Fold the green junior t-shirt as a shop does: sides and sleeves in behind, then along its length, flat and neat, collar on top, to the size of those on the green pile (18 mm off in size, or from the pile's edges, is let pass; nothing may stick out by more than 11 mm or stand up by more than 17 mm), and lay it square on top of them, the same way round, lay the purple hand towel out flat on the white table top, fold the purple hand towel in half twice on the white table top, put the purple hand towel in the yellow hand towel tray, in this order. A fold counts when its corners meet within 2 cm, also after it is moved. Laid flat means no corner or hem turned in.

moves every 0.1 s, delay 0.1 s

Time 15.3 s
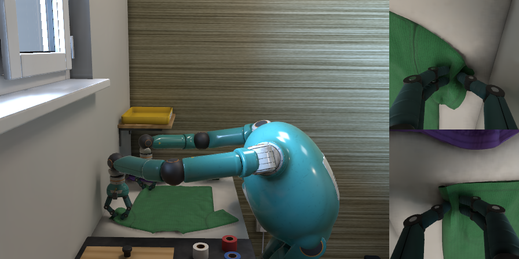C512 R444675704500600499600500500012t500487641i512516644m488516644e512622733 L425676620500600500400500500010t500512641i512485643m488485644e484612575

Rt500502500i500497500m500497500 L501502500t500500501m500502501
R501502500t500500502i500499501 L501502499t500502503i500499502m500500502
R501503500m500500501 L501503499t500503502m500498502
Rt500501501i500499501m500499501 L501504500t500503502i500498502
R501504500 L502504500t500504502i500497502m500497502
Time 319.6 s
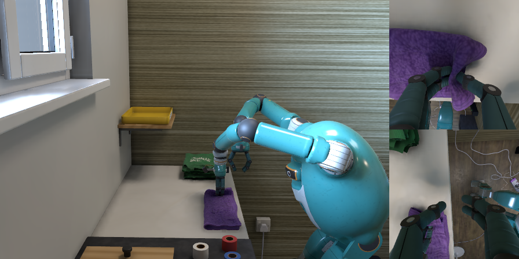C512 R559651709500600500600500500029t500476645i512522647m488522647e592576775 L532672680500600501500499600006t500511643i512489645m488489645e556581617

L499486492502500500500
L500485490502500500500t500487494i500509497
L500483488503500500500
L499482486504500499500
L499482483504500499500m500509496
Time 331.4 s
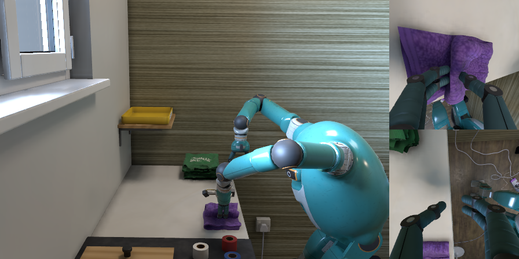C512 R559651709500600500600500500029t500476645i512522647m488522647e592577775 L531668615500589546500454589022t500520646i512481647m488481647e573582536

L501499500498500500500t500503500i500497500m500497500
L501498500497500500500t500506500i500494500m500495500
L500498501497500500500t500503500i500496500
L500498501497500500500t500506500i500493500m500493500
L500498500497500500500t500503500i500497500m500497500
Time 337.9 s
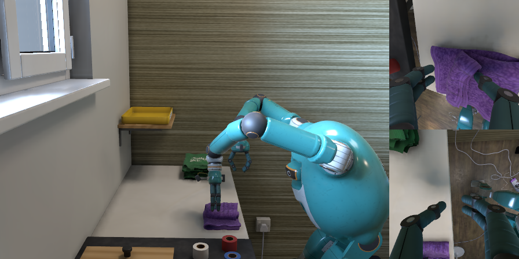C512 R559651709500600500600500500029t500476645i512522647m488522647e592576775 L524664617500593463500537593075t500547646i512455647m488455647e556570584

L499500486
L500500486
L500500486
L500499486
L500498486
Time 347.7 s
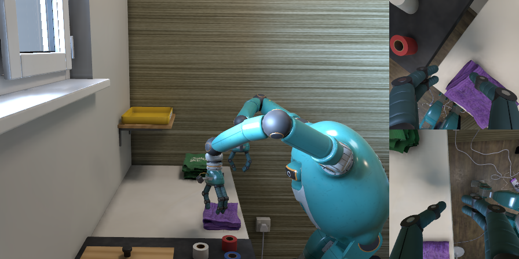C512 R559651709500600500600500500029t500476645i512522647m488522647e592577775 L522653593501599483441514579058t500538645i512463646m488463647e569563554

L495501509503484501500t500499500i500502500m500503500
L495502510503484501500t500497500i500502500
L495503510503484501500t500498500i500502500m500503500
L495503510504485502500t500496500i500503500
L495503511504485502500t500498500m500503500
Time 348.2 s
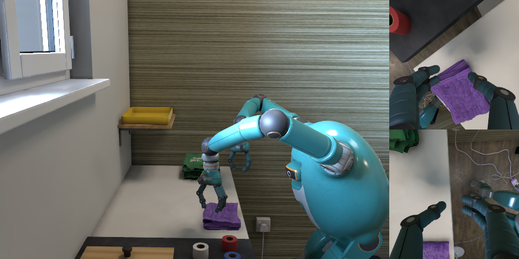C512 R559651710500600500600500500029t500476645i512522647m488522647e592576775 L519654598502599490419508559052t500535645i512466646m488466647e567563558

L496504511503484501500t500497500i500503500m500503500
L496504511503484501500t500499500
L497505510503485501500t500497500i500502500m500502500
L497505509504485501500t500499500i500502500m500502500
L498506509503485501500t500497500i500502500m500503500
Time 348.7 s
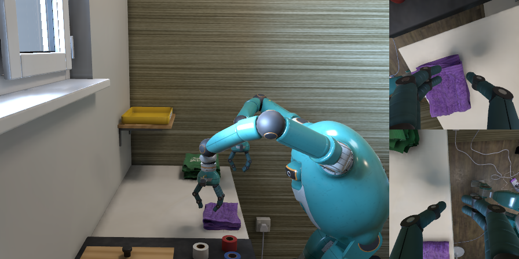C512 R559651710500600500600500500029t500476645i512522647m488522647e592576775 L517657604502600497405502531045t500531645i512469646m488469647e564565560

L499507508502485501500t500499500i500502500m500502500
L500508507501487501500t500497500i500502500m500502500
L500510506501489500500t500499500
L500509504500491500500
L500508503500493500500t500501500e497500507
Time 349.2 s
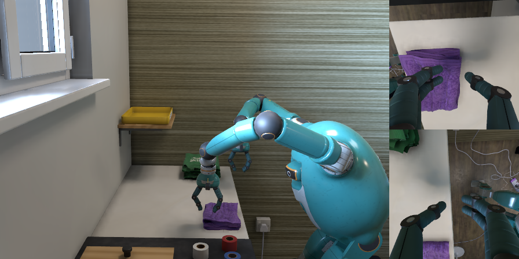C512 R559651710500600500600500500029t500476645i512522647m488522647e592576775 L516661608500600500400500508040t500529645i512471646m488471647e563566562

L500505502500496500500
L500503502500497500500
hold
hold
hold
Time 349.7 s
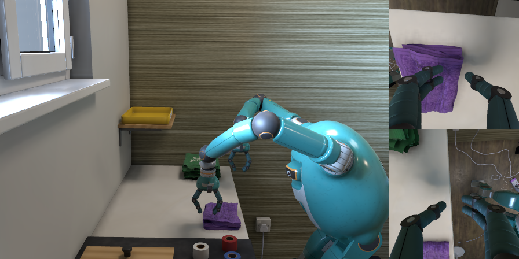C512 R559651709500600500600500500029t500476645i512522647m488522647e592576775 L516663609500600500400500500041t500529645i512472646m488472647e562566565

L500501500
L500503500
L501506500
L501509500
L501510500
L500510500
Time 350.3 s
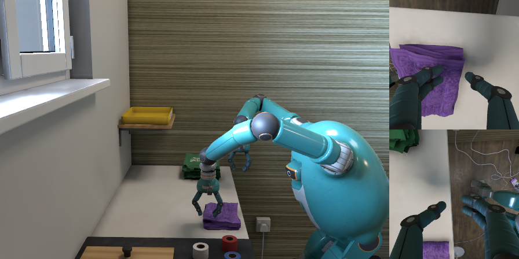C512 R559651709500600500600500500029t500476645i512522647m488522647e592576775 L517667609501600500400501500041t500529645i512472646m488472647e561568565

L500510500
L501509500
L501507500
L500505500
hold
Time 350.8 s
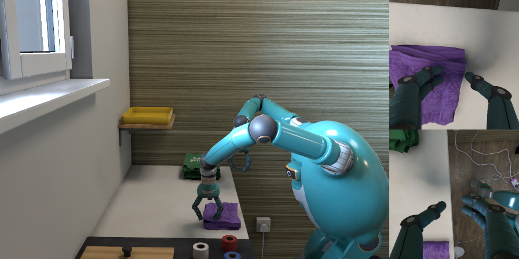C512 R559651709500600500600500500029t500476645i512522647m488522647e592576775 L517671609500600500400500500041t500529645i512472646m488472647e560570566

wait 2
Lt500496499i500503499m500503499
Lt500497500i500503500m500503500
Lt500498500i500502500m500502500
Lt500495499i500504499m500505499
Lt500490497i500508498m500508498
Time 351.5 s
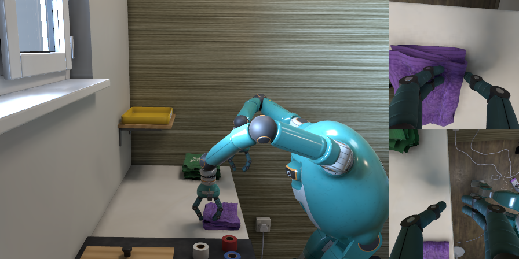C512 R559651710500600500600500500029t500476645i512522647m488522647e592576775 L517671609501600500400501500036t500527645i512474646m488474646e560570566

Lt500490497i500508498m500509498
Lt500492498i500507499m500507499
L499500500t500495499i500505499m500505499
Lt500496500i500505500m500505500
Lt500497500i500504500
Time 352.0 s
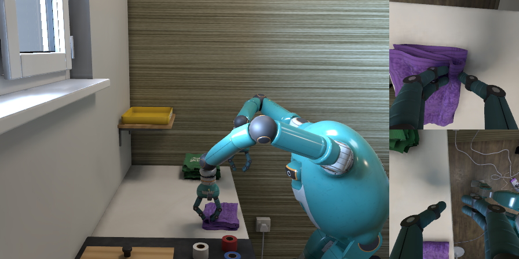C512 R559651710500600500600500500029t500476645i512522647m488522647e592576775 L516671609500600500400500500016t500515642i512482644m488483645e560570566

Lt500497500i500504500m500504500
Lt500496499i500505499m500504499
Lm500504499
L499500500t500496499i500505499m500504499
hold
Lm500503500
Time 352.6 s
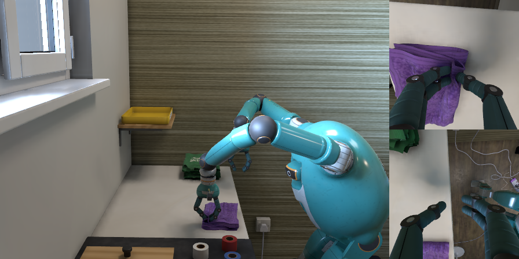C512 R559651710500600500600500500029t500476645i512522647m488522647e592576775 L516671609500600500400500500007t500512642i512487644m488488644e560570566

Lt500497500i500503500
L499500500t500496500i500503500m500503500
Lt500496499i500504499m500503499
Lt500495499i500504499m500504499
Li500505499m500505499
hold
L499501500t500495498
Li500505499m500505498
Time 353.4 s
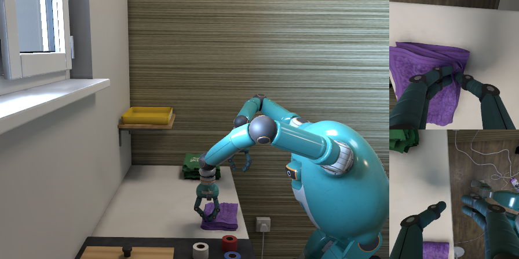C512 R559651710500600500600500500029t500476645i512522647m488522647e592576775 L516671609500600500400500500002t500509643i512490645m488490645e560570566

Lm500506498
L500500500
Lt500494498
hold
hold
Li500505498
Lm500506498
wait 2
L500499500
L500498500
L500497500
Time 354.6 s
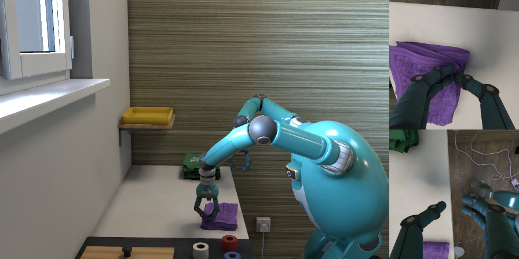C512 R559651710500600500600500500029t500476645i512522647m488522647e592576775 L516671609500600500400500500001t500509643i512491645m488491646e560570566

L500495500
L500493500
L500493499
L499493499
L499493499
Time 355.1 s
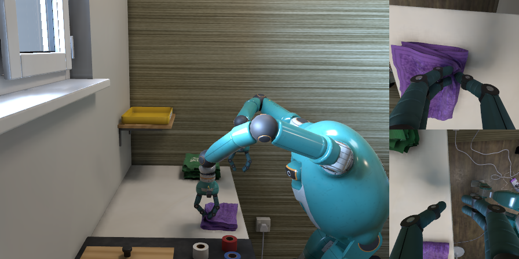C512 R559651709500600500600500500029t500476645i512522647m488522647e592576775 L516667609500600500400500500001t500509643i512491645m488491646e561568565

L499495499
L499497498
L498498496
L498499494
L498501493
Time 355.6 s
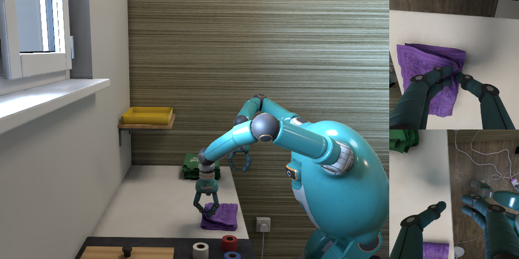C512 R559651710500600500600500500029t500476645i512522647m488522647e592576775 L515665607500600500400500500001t500509643i512491645m488491646e561568564

L498501491
L498501491
L498501492
L498502495
L498503497
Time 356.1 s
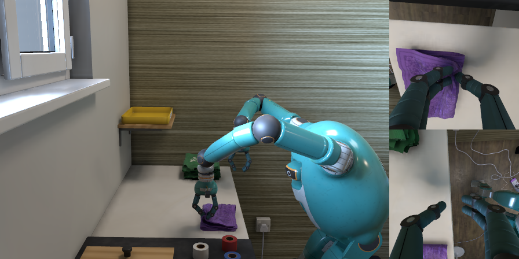C512 R559651709500600500600500500029t500476645i512522647m488522647e592576775 L514666603501600500400501500001t500509643i512491645m488491646e562569561

L499505498e498507497
L500506499e499509494
L500506500
L500506500
hold
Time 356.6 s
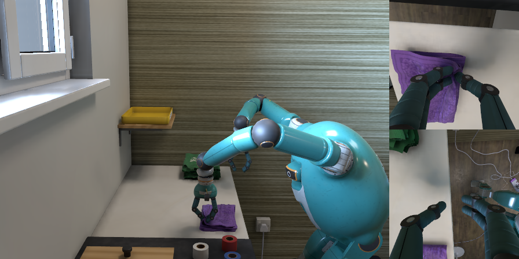C512 R559651709500600500600500500029t500476645i512522647m488522647e592577775 L514669603500600500400500500001t500509643i512491645m488491646e561572560

L500502500
hold
L500501500
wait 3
Lt500496499i500503499m500504498
Lt500502501i500498501m500499500
Lt500506502i500495502m500496501
Lt500506502m500495501
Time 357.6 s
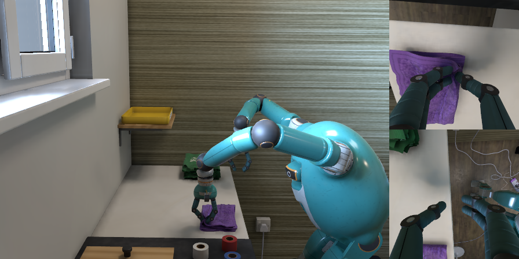C512 R559651710500600500600500500029t500476645i512522647m488522647e592577775 L514670603500600500400500500006t500511645i512489646m488489646e561572560

Lt500505501i500496501
Lt500505500i500496500m500496500
L500499500t500503500i500497500
Lt500501500
hold
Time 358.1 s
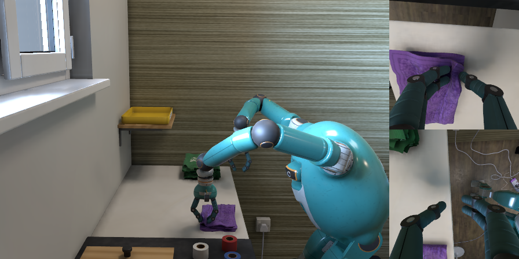C512 R559651709500600500600500500029t500476645i512522647m488522647e592577775 L514669603500600500400500500017t500517646i512484647m488484647e561572560

Lt500502500i500498500m500497500
hold
Lm500498500
hold
Lt500502500i500497500m500498500
Lt500502500
hold
L500499500
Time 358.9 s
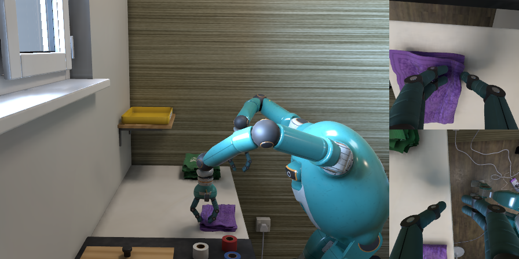C512 R559651709500600500600500500029t500476645i512522647m488522647e592577775 L514669603500600500400500500024t500521646i512480647m488480647e561572560

Lt500503500i500497500m500497500
hold
Lt500502500
hold
Lt500502500i500498500m500497500
Lm500498500
Lt500502500
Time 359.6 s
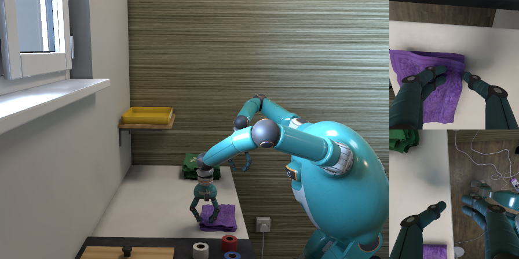C512 R559651710500600500600500500029t500476645i512522647m488522647e592577775 L514669603500600500400500500031t500525646i512476647m488476647e561572560

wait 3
L500499500
L500498500
L500495500t500501500i500498500m500498500
L501492501500501501500
L501488501500502501500t500503500i500497500m500497500
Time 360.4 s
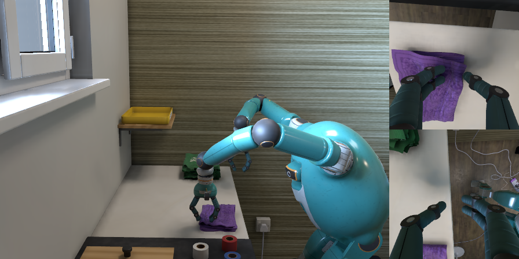C512 R559651709500600500600500500029t500476645i512522647m488522647e592577775 L514668603500600500400500500035t500526646i512475647m488475647e561571560

L501486501500502500500
L501485501500503500500t500504500i500497500m500497500
L502487501500506500500
L503490502500510500500t500503500i500497500m500497500
L503492503500514500500t500503500i500497500m500496500
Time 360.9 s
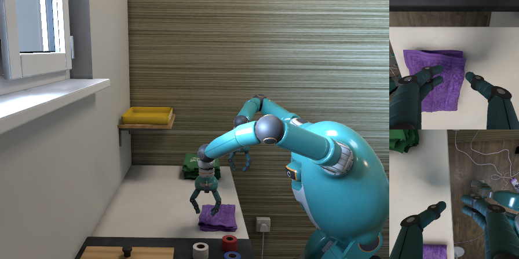C512 R559651710500600500600500500029t500476645i512522647m488522647e592577775 L515660603500600500400500508043t500531646i512471647m488471647e564568558

L503492504500516500500t500503500i500496500
L505492505500516500500t500504500i500496500m500496500
L505493505500516500500m500497500
L505494506500516500500t500505500i500495500m500495500e501496501
L506496506500516500500t500503500
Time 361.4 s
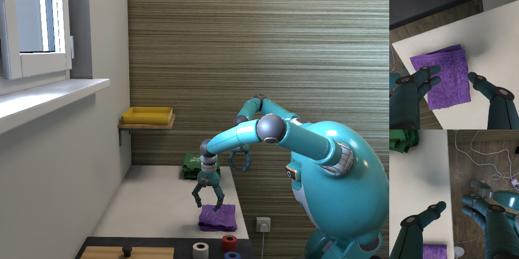C512 R559651710500600500600500500029t500476645i512522647m488522647e592577775 L517656606500600500407500537052t500535646i512466647m488466647e565567557

L506496506500516500500t500505500i500495500m500495500
L506498505500516500500
L505497506500516500500t500505500i500495500m500495500
L505499506500516500500
L504499505500516500500t500505500i500495500m500495500
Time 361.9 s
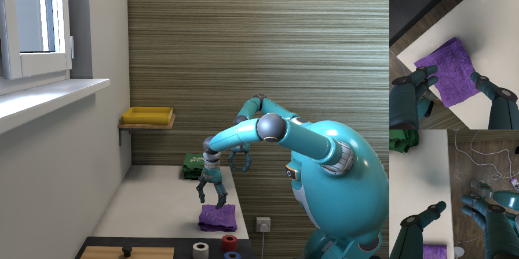C512 R559651709500600500600500500029t500476645i512522647m488522647e592576775 L520655609500600500423500563064t500541646i512460647m488460647e565566557

L504500504500516500500
L505500504500516500500t500505500i500495500m500495500
L505500505500516500500m500496500
L504500505500516501500t500504500i500496500m500496500e500498502
L504501504500516500500t500504500i500496500m500496500
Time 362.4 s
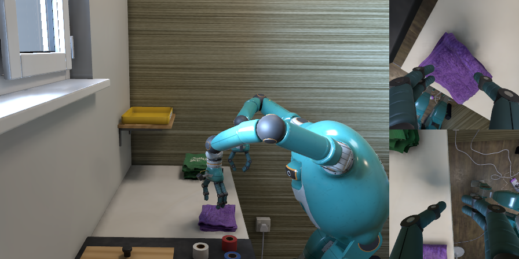C512 R559651709500600500600500500029t500476645i512522647m488522647e592576775 L522655612499600500448499585076t500547646i512454647m488454647e565567557

L504500504500516500500t500504500i500496500m500496500
L504500504500516500500t500504500i500496500m500496500
L504500504500516500500t500503500i500496500m500496500
L504500504500516500500t500503500i500496500m500496500
L503500504500514500500t500503500
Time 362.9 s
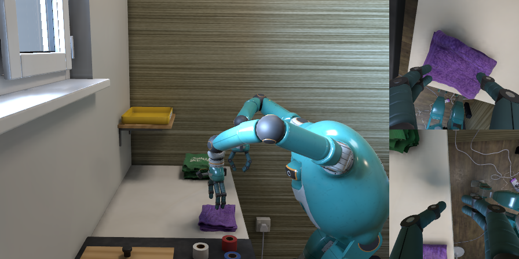C512 R559651709500600500600500500029t500476645i512522647m488522647e592576775 L525655614500600500476500597087t500552646i512448647m488448647e564568557

L503500503500512500500t500503500i500497500m500497500
L503500502500511500500
L502500502500510500500t500502500m500498500
L502500502500508500500
L501500501500505500500
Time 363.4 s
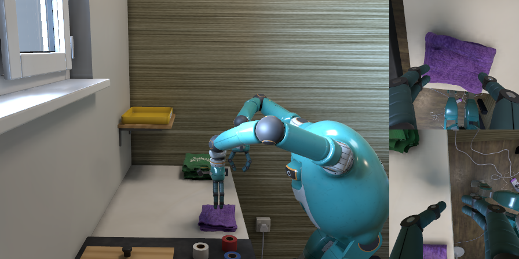C512 R559651709500600500600500500029t500476645i512522647m488522647e592576775 L526654616500600500495500600093t500555646i512446647m488446647e564569557

L501500500500503500500
L500500500500502500500
hold
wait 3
L500501501
L500503501t500497500
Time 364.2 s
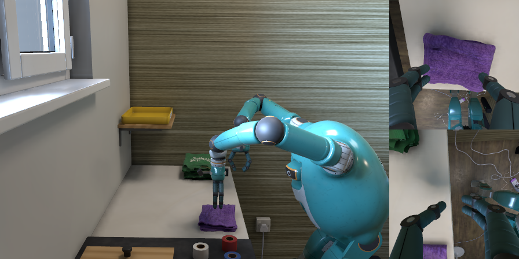C512 R559651710500600500600500500029t500476645i512522647m488522647e592576775 L526655616500600500500500600093t500556646i512446647m488445647e564569557

L500505501t500493500i500502500m500503500
L501506501t500499500i500498500m500499500e499499503
L501506501t500497500i500501500m500502500
L500505502t500501500i500502500m500502500
L500505502t500499500i500501500m500502500
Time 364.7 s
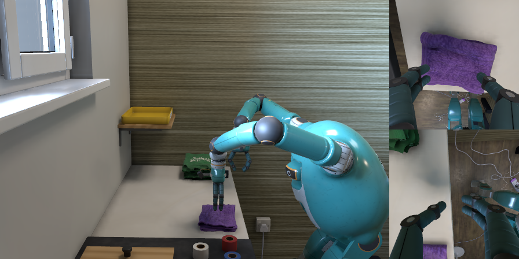C512 R559651710500600500600500500029t500476645i512522647m488522647e592576775 L526657616500600500500500600089t500552646i512446647m488446647e563570558

L500505501t500502500i500499500m500500499
L501506501t500498500i500503500m500503500
L501506502
L500505502t500496499i500503499m500505500
L500505501t500497500i500503500
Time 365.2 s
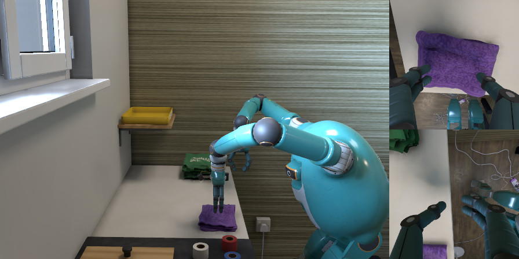C512 R559651709500600500600500500029t500476645i512522647m488522647e592576775 L526660617500600500500500600086t500551646i512449647m488449647e562571559

L500506501t500501500i500499500m500499500
L500506501t500498500i500502500m500502500
L500506501t500499500i500504500m500503500
L501505501t500497500
L501505501t500501500i500500499m500501500
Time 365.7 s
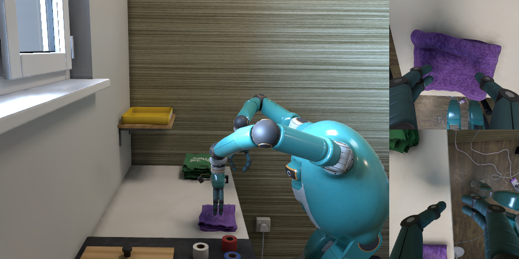C512 R559651709500600500600500500029t500476645i512522647m488522647e592576775 L526663618500600500500500600080t500549646i512451647m488453647e561572560

L500506502t500496500i500502500m500503500
L500506502t500497500i500503500
L500505501i500504500
L500504500i500502500m500502500
L500503500t500501500i500501500m500501500
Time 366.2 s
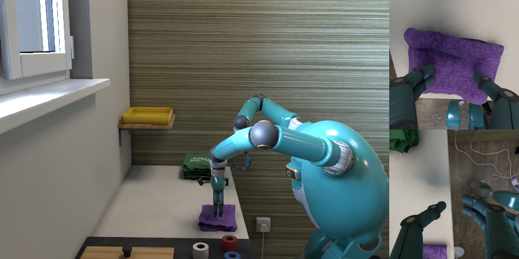C512 R559651710500600500600500500029t500476645i512522647m488522647e592576775 L527666619500600500500500600073t500545646i512455647m488456647e560574561

L500503500t500498500i500502500m500502500
L500503500t500494500i500505500m500505500
L500503500t500499500i500501500m500501500
L500503500m500499500
L500504500
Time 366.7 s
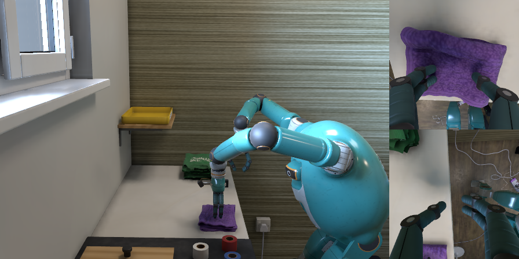C512 R559651710500600500600500500029t500476645i512522647m488522647e592576775 L527668619500600500500500600066t500542646i512459647m488459647e560575561

L500504500
L500503500
L500503500
L500504500
L500504500
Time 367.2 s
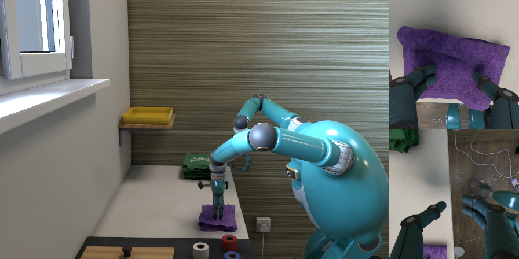C512 R559651710500600500600500500029t500476645i512522647m488522647e592576775 L527670619500600500500500600070t500544646i512458647m488458647e559576561

L500503500
L500503500
L500504500
L500504500
L500504500i500499500
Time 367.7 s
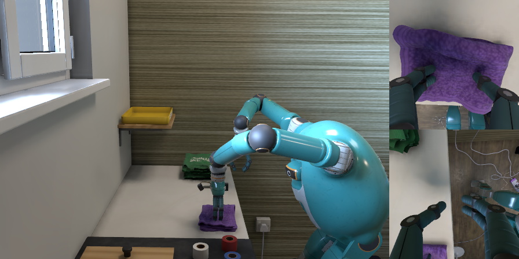C512 R559651710500600500600500500029t500476645i512522647m488522647e592576775 L527672619500600500500500600070t500544646i512458647m488457647e559577562

L500500500
hold
hold
hold
Li500499500
hold
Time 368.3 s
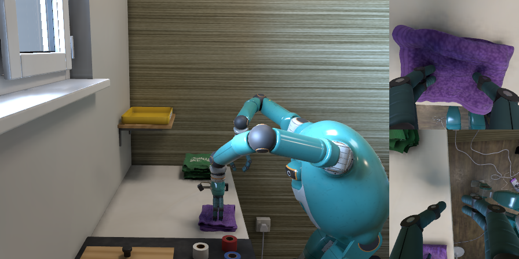C512 R559651710500600500600500500029t500476645i512522647m488522647e592576775 L527671619500600500500500600070t500544646i512457647m488457647e559577562

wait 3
L500501500500499500500
L500501501500498500500m500499500
L500501501500497500500i500498500
L500501500500496500500
L500501500500495500500
L500501501500494500500
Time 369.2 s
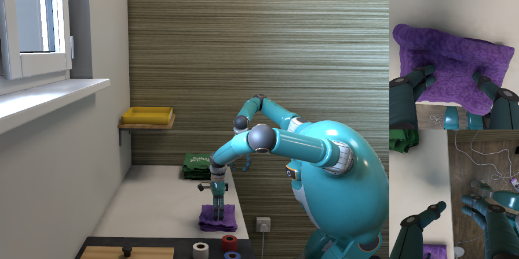C512 R559651710500600500600500500029t500476645i512522647m488522647e592576775 L527672619500600500496500600070t500544646i512457646m488456646e559577562

L500501501501493500500
L500501501501493500500t500501499m500501500
L501502501500492500500
L501501501500491500500
L500501501500490500500t500501500
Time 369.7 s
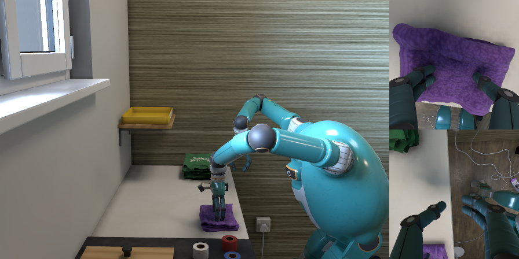C512 R559651709500600500600500500029t500476645i512522647m488522647e592576775 L527672619500600500483500599070t500544645i512457646m488456646e559576562

L500501501500489500500
L500501501501489500500i500499501m500502501
L500501501501489500500t500501501
L500502501500489500500
L500502501500489500500
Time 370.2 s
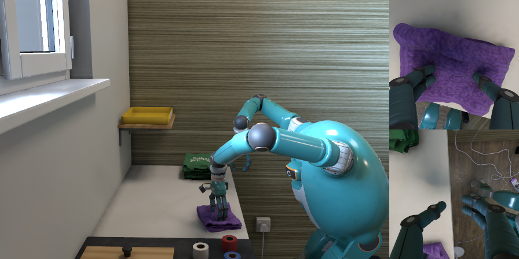C512 R559651710500600500600500500029t500476645i512522647m488522647e592576775 L527672620499600500465500594071t500544645i512457647m488457647e558576563

L500501501500489499500i500499500
L501501501501489499500m500502500
L500502501501489500500
L500502501500489500500
L500501501500489500500m500501499
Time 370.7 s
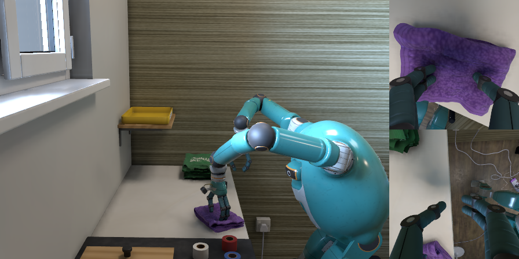C512 R559651709500600500600500500029t500476645i512522647m488522647e592576775 L527672620500600500447500585070t500544646i512458647m488457647e558576564

L500501501500488500500
L500501501500489500500t500499500i500498499
L501502501501489500500t500499500
L501501501501489500500
L500501501500489500500i500497500
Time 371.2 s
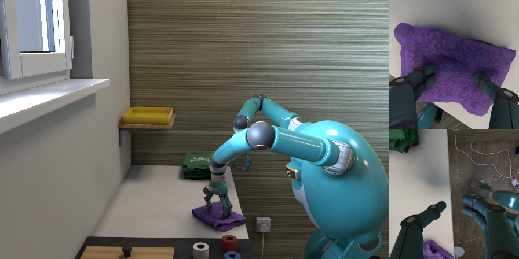C512 R559651710500600500600500500029t500476645i512522647m488522647e592576775 L527672621500600500431500573069t500544646i512458646m488457646e558575564

L500501501500489500500
L501501501500488500500t500501500
L501501501500488500500
L501502501500489500500i500498501
L501501500500489500500m500500501
